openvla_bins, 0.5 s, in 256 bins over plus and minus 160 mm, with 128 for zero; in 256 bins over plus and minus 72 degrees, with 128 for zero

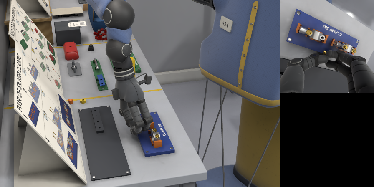R -10 112 1398, 19 91 37, 50 23 -83, 0, tips 0 -9 158, 15 7 160, -15 6 159. Base. Camera 813, -2 -87 -49

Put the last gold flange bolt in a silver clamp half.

128 123 125 129 128 128 0 128 128 128 128 128 128 128 128 128 128 128 128
